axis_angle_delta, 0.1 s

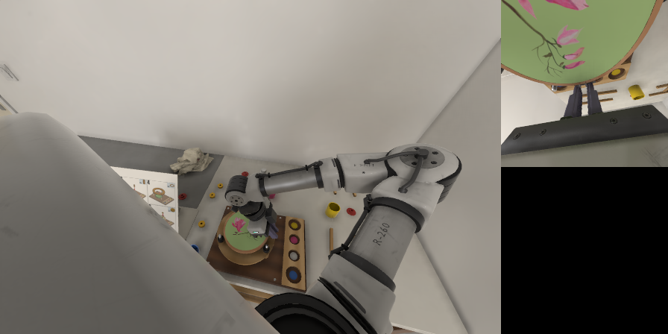R 493 149 103, 22 -46 -86, 90 43 0, 11. Base. Camera 236 51 648, 58 45 -68, 61 -79 0

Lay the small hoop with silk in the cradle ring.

position: 0.0 0.1 -0.2; rotation: 0.93 0.37 0.09 0.1; gripper: 0.0
base: 0.0 0.0 0.0
